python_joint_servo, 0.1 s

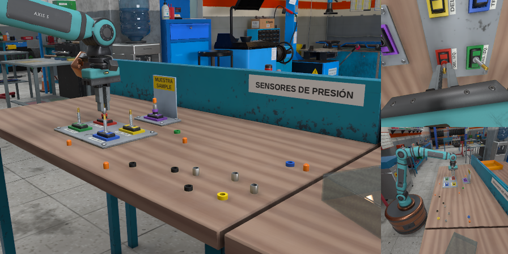R joints -26 16 88 0 76 -93, 742 330 61, 0 0 -100, -88 -48 0, 12. Camera 543 -873 296, 36 90 -25, 92 -38 -2
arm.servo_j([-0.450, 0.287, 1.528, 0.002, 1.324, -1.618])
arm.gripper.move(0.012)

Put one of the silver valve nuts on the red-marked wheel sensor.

arm.servo_j([-0.450, 0.286, 1.532, 0.003, 1.321, -1.026])
arm.gripper.move(0.000)
